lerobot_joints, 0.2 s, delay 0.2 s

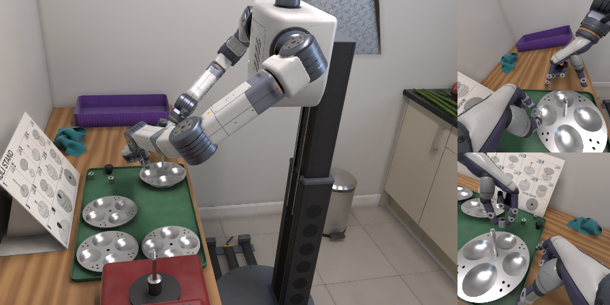R joints 3 60 -50 106 13 -23 72, 405 -251 57, 0 36 -93, 100 2 1, 71, tips 15 -12 123, 15 103 124, 6 43 74, -10 40 66, -21 39 59. L joints 55 11 -93 71 79 -33 1, 468 -130 92, -30 -18 -94, -53 85 0, 6, tips 15 -32 124, 15 -62 125, 6 -44 63, -10 -41 57, -22 -41 52. Torso joints 879. Base. Camera 466 1201 862, -20 -86 -48, -98 19 6
{"right_j1.pos": 2.5, "right_j2.pos": 60.4, "right_j3.pos": -49.9, "right_j4.pos": 105.6, "right_j5.pos": 13.0, "right_j6.pos": -23.1, "right_j7.pos": 72.5, "right_grip.pos": 74, "right_thumb_x.pos": 14.7, "right_thumb_y.pos": -12.3, "right_thumb_z.pos": 122.9, "right_index_x.pos": 15.3, "right_index_y.pos": 103.5, "right_index_z.pos": 124.5, "right_middle_x.pos": 6.2, "right_middle_y.pos": 43.3, "right_middle_z.pos": 74.1, "right_ring_x.pos": -9.7, "right_ring_y.pos": 40.1, "right_ring_z.pos": 65.8, "right_little_x.pos": -21.5, "right_little_y.pos": 39.1, "right_little_z.pos": 59.5, "left_j1.pos": 54.7, "left_j2.pos": 10.6, "left_j3.pos": -92.6, "left_j4.pos": 70.6, "left_j5.pos": 79.4, "left_j6.pos": -32.7, "left_j7.pos": 1.5, "left_grip.pos": 6, "left_thumb_x.pos": 15.2, "left_thumb_y.pos": -32.3, "left_thumb_z.pos": 123.8, "left_index_x.pos": 15.5, "left_index_y.pos": -61.8, "left_index_z.pos": 125.2, "left_middle_x.pos": 6.4, "left_middle_y.pos": -44.3, "left_middle_z.pos": 63.3, "left_ring_x.pos": -10.3, "left_ring_y.pos": -41.3, "left_ring_z.pos": 56.6, "left_little_x.pos": -21.6, "left_little_y.pos": -40.9, "left_little_z.pos": 51.7, "t1.pos": 879.1, "forward.pos": 0.0, "left.pos": 0.0, "turn_left.pos": 0.0}

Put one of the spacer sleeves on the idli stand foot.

{"right_j1.pos": 2.6, "right_j2.pos": 60.4, "right_j3.pos": -49.9, "right_j4.pos": 105.6, "right_j5.pos": 13.0, "right_j6.pos": -23.2, "right_j7.pos": 72.5, "right_grip.pos": 73, "right_thumb_x.pos": 14.8, "right_thumb_y.pos": -12.3, "right_thumb_z.pos": 123.0, "right_index_x.pos": 15.4, "right_index_y.pos": 105.2, "right_index_z.pos": 123.9, "right_middle_x.pos": 6.2, "right_middle_y.pos": 43.7, "right_middle_z.pos": 73.5, "right_ring_x.pos": -9.8, "right_ring_y.pos": 40.1, "right_ring_z.pos": 65.2, "right_little_x.pos": -21.1, "right_little_y.pos": 39.1, "right_little_z.pos": 58.9, "left_j1.pos": 51.5, "left_j2.pos": 14.4, "left_j3.pos": -88.4, "left_j4.pos": 92.7, "left_j5.pos": 44.0, "left_j6.pos": -42.9, "left_j7.pos": 44.5, "left_grip.pos": 0, "left_thumb_x.pos": 17.2, "left_thumb_y.pos": -45.4, "left_thumb_z.pos": 119.8, "left_index_x.pos": 17.4, "left_index_y.pos": -48.4, "left_index_z.pos": 120.5, "left_middle_x.pos": 6.4, "left_middle_y.pos": -45.4, "left_middle_z.pos": 62.4, "left_ring_x.pos": -10.3, "left_ring_y.pos": -43.3, "left_ring_z.pos": 55.6, "left_little_x.pos": -21.5, "left_little_y.pos": -41.9, "left_little_z.pos": 50.7, "t1.pos": 879.1, "forward.pos": 0.0, "left.pos": 0.1, "turn_left.pos": 0.0}
